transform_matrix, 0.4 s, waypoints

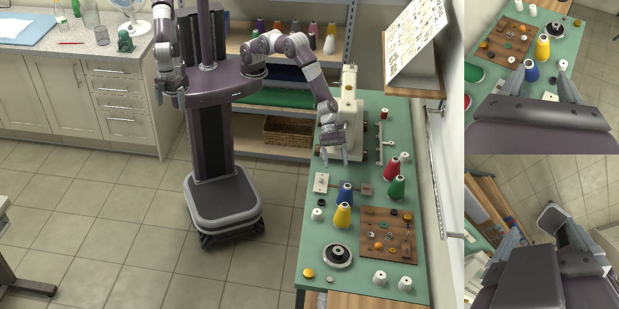R 298 -248 332, 13 -3 -99, -70 -71 -7, 94. L 693 294 177, 75 -15 -64, -27 -96 -10, 63. Base. Camera 1824 -434 1418, -71 20 -67, 31 95 -4
right matrix: 0.704 -0.697 0.133 0.298 -0.700 -0.713 -0.032 -0.248 0.118 -0.071 -0.991 0.332; gripper: 0.094
left matrix: 0.599 -0.273 0.752 0.693 -0.247 -0.957 -0.151 0.294 0.761 -0.096 -0.641 0.177; gripper: 0.063
base: 0.000 0.000 0.000

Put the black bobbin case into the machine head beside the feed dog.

right matrix: 0.704 -0.697 0.134 0.298 -0.700 -0.713 -0.032 -0.248 0.118 -0.072 -0.990 0.331
left matrix: 0.667 -0.263 0.696 0.715 -0.185 -0.965 -0.187 0.238 0.721 -0.004 -0.693 0.069
